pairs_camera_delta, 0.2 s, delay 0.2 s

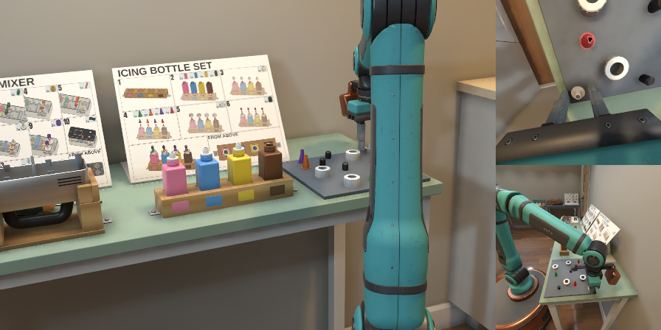R 324 -55 1667, 4 95 31, -94 14 -32, 36. Camera 506, -4 -95 -31

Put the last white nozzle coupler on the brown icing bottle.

position x=-1 y=-3 z=-2 grip=-36
